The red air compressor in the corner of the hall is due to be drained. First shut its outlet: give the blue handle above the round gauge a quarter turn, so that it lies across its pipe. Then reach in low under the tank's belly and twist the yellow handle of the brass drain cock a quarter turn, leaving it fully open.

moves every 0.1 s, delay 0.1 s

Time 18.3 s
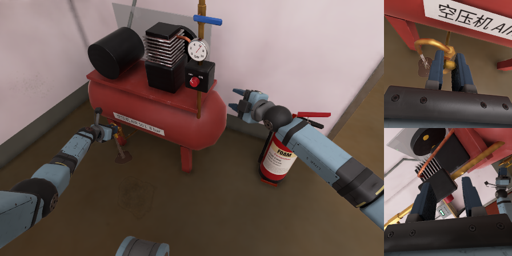C548 R538618394450525583478589460042e613610270 L404694429529558576593499464017e404623305

hold
L493502507497494498520
L498501504e503499503
L497498499
L496494493
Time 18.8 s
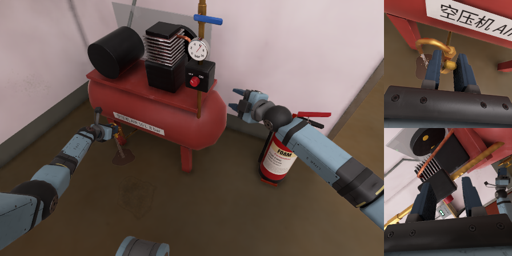C548 R538618394450525583478589460042e613610270 L404694428527559576594499467034e404624304

L494487484
R500500500 L492482477499499499540
L491478471500500499540
L491476469500500499536e480512458
L493480474
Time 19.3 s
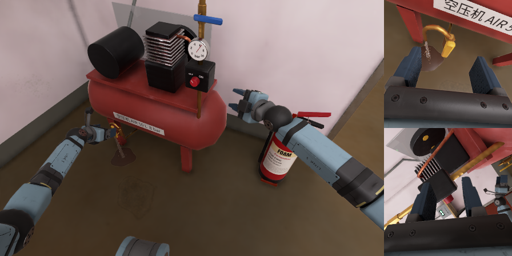C548 R538618394450525583478589460042e613610270 L400685417526560575595497469077e394629288

L495486482
L498493491
hold
L500500500
hold
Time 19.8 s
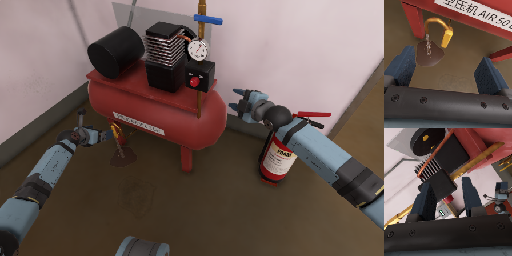C548 R538618394450525583478589460042e613610270 L398680410527560575595496469094e389632277

L499500500
hold
L500500500
hold
hold
